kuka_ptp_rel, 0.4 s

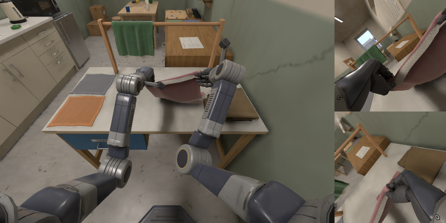R joints -29 54 40 91 -19 -81 69, 669 -149 1079, 61 64 -47, 51 -77 -39, 0, tips 15 42 124, 22 53 126, 3 49 126, -12 47 122, -28 49 109. L joints -10 41 -2 88 -1 -64 3, 669 80 1032, 46 -8 -88, -87 15 -47, 0, tips 14 -37 124, 22 -50 126, 3 -51 126, -12 -47 121, -28 -49 109. Torso joints 576. Base. Head 0 48. Camera 113 0 1436, 67 0 -75, 0 -100 0

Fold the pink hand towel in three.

R: PTP_REL {A1 -0.53, A2 3.08, A3 -1.68, A4 -1.57, A5 -3.10, A6 -2.92, A7 1.82}
L: PTP_REL {A1 1.55, A2 0.68, A3 0.47, A4 3.22, A5 1.65, A6 -0.77, A7 -1.93}
L: GRIP(0.3)
